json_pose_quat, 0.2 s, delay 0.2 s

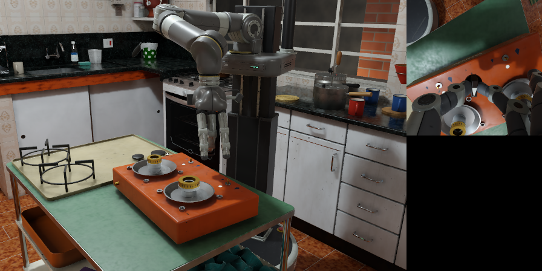R 680 151 169, 6 4 -100, 80 60 7, 5, tips 0 -15 175, 30 100 175, 0 13 177, -30 98 175. Base. Camera 1651 640 545, -84 -44 -31, -47 88 1
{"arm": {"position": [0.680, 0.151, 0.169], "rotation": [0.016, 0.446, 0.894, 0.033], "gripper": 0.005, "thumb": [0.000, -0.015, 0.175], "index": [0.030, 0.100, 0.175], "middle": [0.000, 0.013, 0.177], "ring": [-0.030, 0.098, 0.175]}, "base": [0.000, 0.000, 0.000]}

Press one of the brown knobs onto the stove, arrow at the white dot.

{"arm": {"position": [0.706, 0.203, 0.168], "rotation": [0.015, 0.308, 0.951, 0.037], "gripper": 0.000, "thumb": [0.000, 0.006, 0.164], "index": [0.030, 0.099, 0.175], "middle": [0.000, -0.020, 0.159]}}
